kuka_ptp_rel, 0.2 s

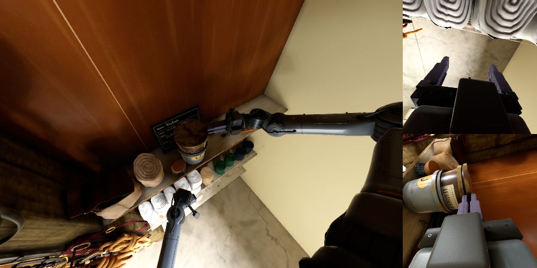R joints -48 103 16 110 29 43 -4, 486 -260 1453, 34 94 -2, 1 2 100, 8. L joints 10 -7 -39 71 -10 -84 50, 389 -51 982, 0 0 -100, 0 -100 0, 94. Torso joints 742. Camera 222 -42 1867, 50 -34 -80, -56 -83 0

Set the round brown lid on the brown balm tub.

R: PTP_REL {A1 -0.31, A2 0.10, A3 0.04, A4 -0.04, A5 0.21, A6 -0.06, A7 -0.06}
R: GRIP(24.0)
